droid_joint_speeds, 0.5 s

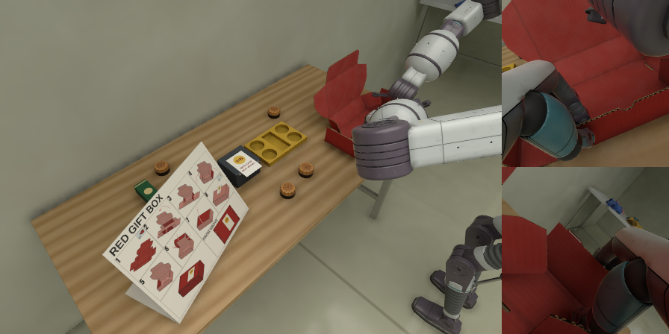R joints 106 23 -125 104 62 -108 158, 611 -183 815, -1 -30 -95, 30 -91 28, 32, tips 21 34 153, 30 88 154, 6 85 154. L joints 97 50 -113 127 18 -57 107, 565 77 837, 1 -26 -96, -100 3 -1, 0, tips 22 -50 152, 28 -67 152, 6 -67 152. Torso joints 497. Base. Camera 189 1099 1697, 52 -46 -72, -69 -72 -4

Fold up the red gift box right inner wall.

[0.04, 0.18, 0.18, 0.09, 0.11, 0.31, -0.13, 0.49, 0.000, -0.034, 0.002, -0.001, 0.022, 0.001, 0.000, 0.025, 0.003, 0.00, 0.00, 0.00, 0.00, 0.00, 0.00, 0.00, 1.00, 0.000, 0.000, 0.000, 0.000, 0.000, 0.000, 0.000, 0.000, 0.000, 0.000, 0.000, 0.000, 0.000]
